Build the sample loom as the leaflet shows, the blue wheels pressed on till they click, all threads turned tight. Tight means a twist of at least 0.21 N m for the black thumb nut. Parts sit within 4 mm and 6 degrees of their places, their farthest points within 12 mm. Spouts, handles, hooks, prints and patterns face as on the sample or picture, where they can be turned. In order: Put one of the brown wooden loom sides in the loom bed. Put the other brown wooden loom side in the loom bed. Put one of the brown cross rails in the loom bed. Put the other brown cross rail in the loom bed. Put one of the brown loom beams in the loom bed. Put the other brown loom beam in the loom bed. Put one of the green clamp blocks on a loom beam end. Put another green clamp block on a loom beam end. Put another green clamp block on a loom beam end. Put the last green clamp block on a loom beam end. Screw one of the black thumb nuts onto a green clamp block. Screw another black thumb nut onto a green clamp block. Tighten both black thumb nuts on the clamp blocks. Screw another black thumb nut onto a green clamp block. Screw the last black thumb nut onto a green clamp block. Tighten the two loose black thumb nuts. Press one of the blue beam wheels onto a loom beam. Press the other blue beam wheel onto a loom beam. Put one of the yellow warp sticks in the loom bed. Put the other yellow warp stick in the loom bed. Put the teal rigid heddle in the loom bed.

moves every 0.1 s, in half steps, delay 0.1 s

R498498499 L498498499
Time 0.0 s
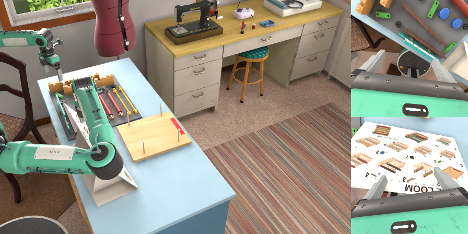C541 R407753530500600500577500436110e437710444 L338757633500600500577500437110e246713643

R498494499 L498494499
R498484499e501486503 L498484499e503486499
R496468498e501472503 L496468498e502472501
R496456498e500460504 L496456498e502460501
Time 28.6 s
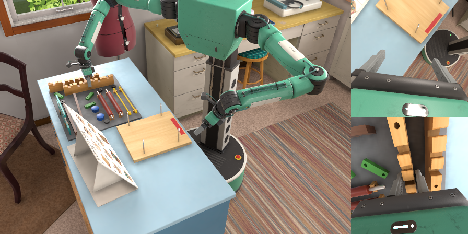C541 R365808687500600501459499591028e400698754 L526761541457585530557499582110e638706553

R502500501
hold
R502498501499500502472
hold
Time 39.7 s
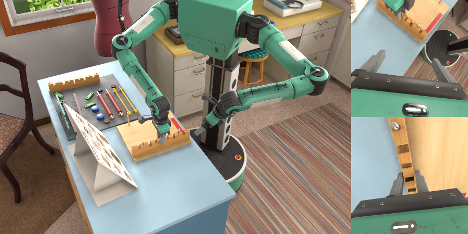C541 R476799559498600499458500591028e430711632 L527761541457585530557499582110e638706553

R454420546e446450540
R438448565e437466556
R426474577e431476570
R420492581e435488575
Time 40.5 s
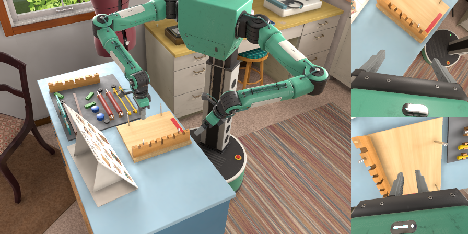C541 R451782584499600500459500591028e404698659 L527761541457585530557499582110e638706553

R421506582e459494591
R420506581e466496590
R420506579502502501500e470494590
R420506579e477494588
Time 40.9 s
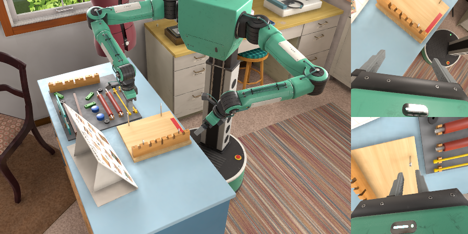C541 R434783601499600499459500591028e395697680 L527761541457585530557499582110e638707553

R420504579
R422504580500502500500
R423508582
R420504579
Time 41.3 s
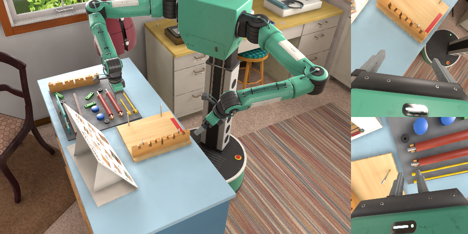C541 R416785618499600500461500592028e390696701 L527761541457585530557499582110e638706553

R420504579e501494585
R423506578e505496580
R423504578500502500500e508498577
R422504580e512500575
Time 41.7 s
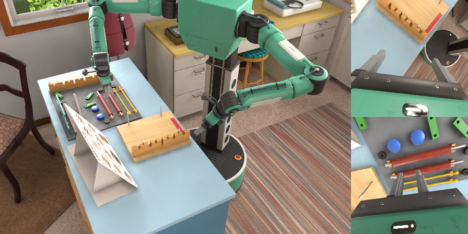C541 R399786635499600500461500592028e390696721 L527761541457585530557499582110e638706553

R420504579e513500566
R422506580e514500558
R421506577502502501500
R421504577
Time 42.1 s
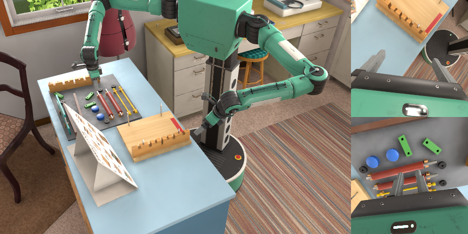C541 R382788652499600500462500592028e394696737 L527761541457585530557499582110e638706553

R423504578
R422504580499502502500
R422504580
R423504578
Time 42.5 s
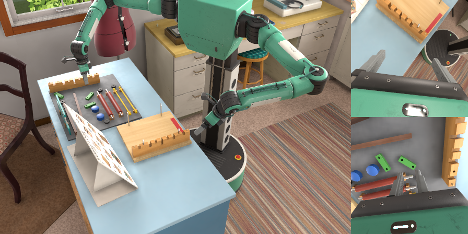C541 R365789669499600500463500593028e397696748 L527761541457585530557499582110e638706553

R424504576
R431504570
R442502560502502501500
R460502544
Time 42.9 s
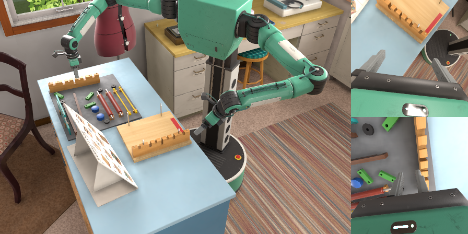C541 R348790686499600500463500593028e400697754 L527761541457585530557499582110e638706553

R475500528
R490498513499500502500
hold
hold
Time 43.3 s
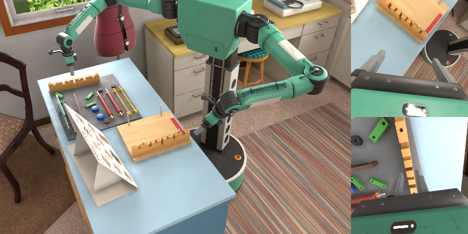C541 R341791693499600501464499593028e400697754 L526761541457585530557499582110e638706553

hold
hold
R504496500
R505496498
hold
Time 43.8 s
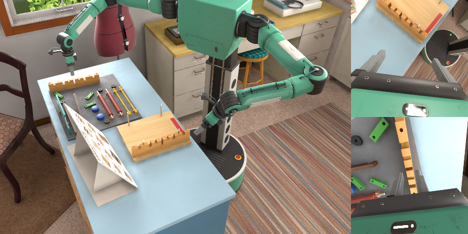C541 R342791692499600501464499593028e400697754 L526761541457585530557499582110e638706553

hold
hold
R504510502
R504526502
R504542502
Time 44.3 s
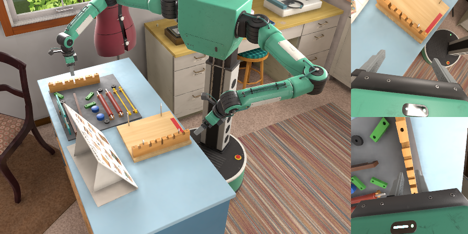C541 R342792692499600500464499593028e400697754 L527761541457585530557499582110e638706553

R503552499500500500500e485504470
R503554499
R500546500500500500500
R503536503
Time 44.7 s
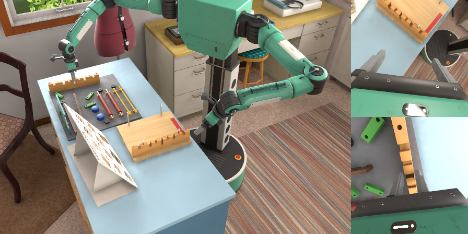C541 R342802692499600501464499593028e398698749 L526761541457585530557499582110e638706553

R504522502
R504510502
R502504501
hold
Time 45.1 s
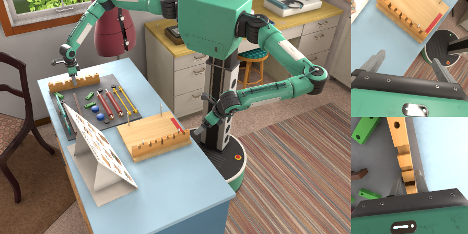C541 R342809692500600501464499593028e396700746 L526761541457585530557499582110e638706553

hold
R502496501500500500472
hold
hold
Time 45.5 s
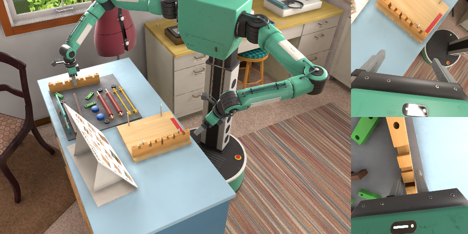C541 R342809692500600501464499593024e396700746 L526761541457585530557499582110e638706553

hold
R504494500
R504482500
R505462498
R517438490
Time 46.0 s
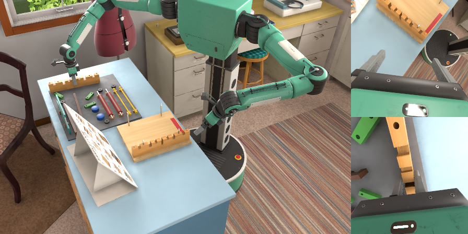C541 R342808692500600501464499593020e397700746 L526761541457585530557499582110e638706553

R536420476
R556422461
R571438450500498500500
R581458443
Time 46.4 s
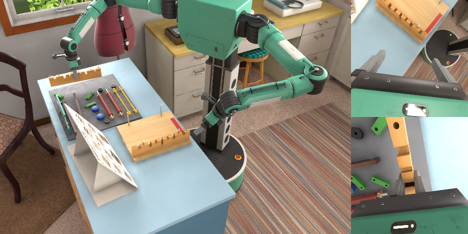C541 R349794687499600501464499593020e399697753 L526761541457585530557499582110e638706553

R584472440
R586480437500498500500
R588484437e485496474
R590484438e484494467
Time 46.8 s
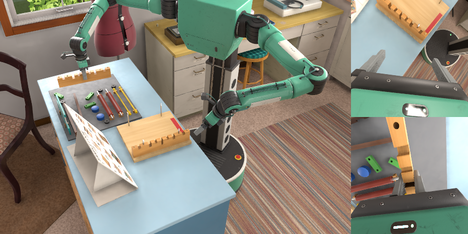C541 R366787674499600501463499593020e399696753 L526761541457585530557499582110e638706553

R588484437499498497500e482496460
R588484437e481498453
R588484437500498500500e481496448
R587484439500498500500e480496441
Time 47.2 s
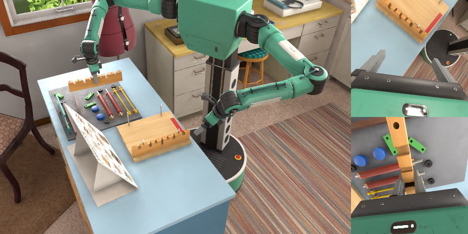C541 R384785660499600501462499593020e396695746 L527761541457585530557499582110e638706553

R587486439
R587484439
R590484438498498499500
R588484437e484494415
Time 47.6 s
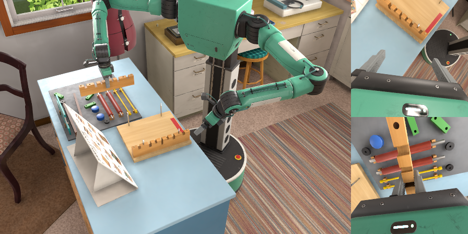C541 R403782646499600501461499592020e392695733 L527761541457585530557499582110e638706553

R587484439500498500500
R587484439
R587486439500498500500
R587486439e502498399
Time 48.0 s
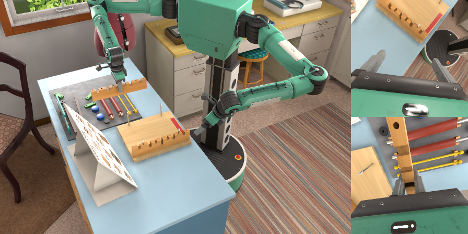C541 R422779632499600500460499592020e390694714 L527761541457585530557499582110e638706553

R585484439498498499500e508496395
R585488439e514498395
R584492440501498498500e521504396
R577500448e522506407
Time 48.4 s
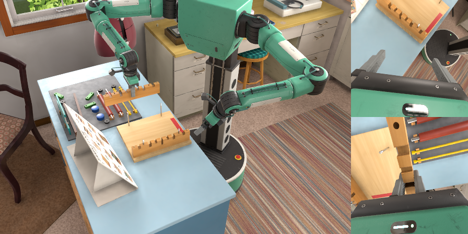C541 R440777618499600500459500591020e392694692 L527761541457585530557499582110e638706553

R562508457498498499500
R540516473
R517516490
R504510500
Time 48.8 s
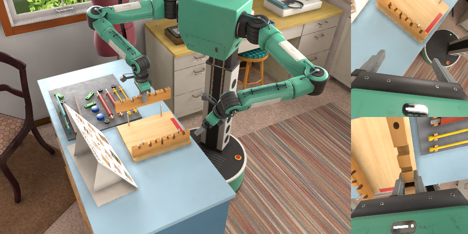C541 R454779608499600500458500591020e396696676 L527761541457585530557499582110e638706553

hold
hold
hold
hold
hold
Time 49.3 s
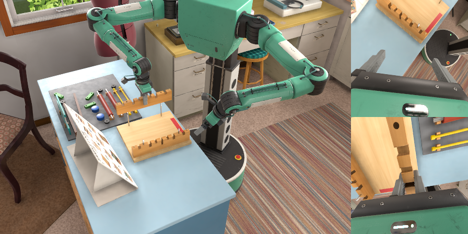C541 R454781608500600500458500591020e396697675 L527761541457585530557499582110e638706553

R498498506
hold
hold
hold
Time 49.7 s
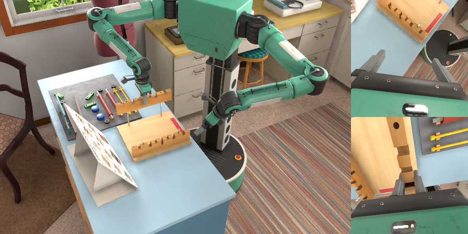C541 R454781608500600500458500591020e396697676 L527761541457585530557499582110e638706553

R499504502
R499512502
R499516502500498500500
R501514503
R501512503
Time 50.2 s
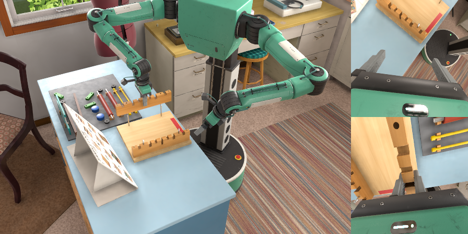C541 R454783608499600500458500591020e396699675 L527761541457585530557499582110e638706553

R501512503
hold
hold
hold
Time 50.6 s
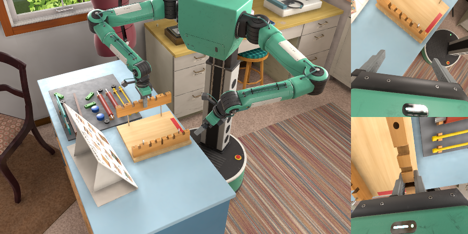C541 R454785608499600500457500590020e397700675 L527761541457585530557499582110e638706553

hold
R500506504
R501510503
R499514502
R499516502
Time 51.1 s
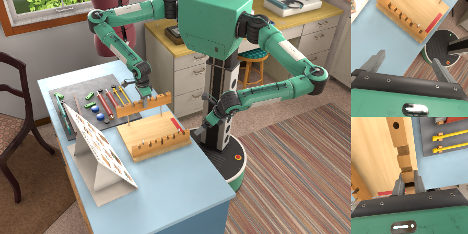C541 R454786608499600500457500590020e397700675 L527761541457585530557499582110e638706553

R499514502
R501510503
R503508503
R502510505
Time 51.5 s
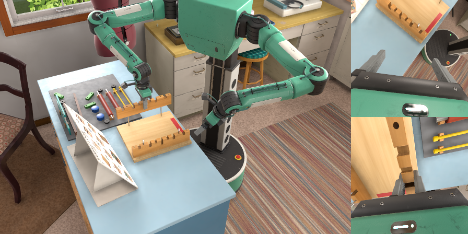C541 R454788608499600500457500590020e397701674 L527761541457585530557499582110e638707553

R500510504
R499514506
R499518506
R500524504
R500532504
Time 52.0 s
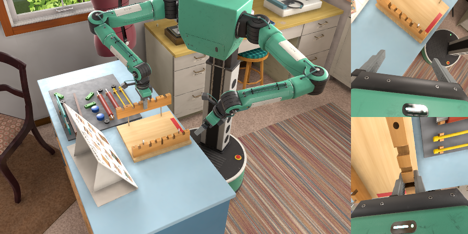C541 R454788608499600499457500590020e397702675 L527761541457585530557499582110e638706553

R500540504e506518492
R498546504e505520493
R497548503e504522495
R497548503
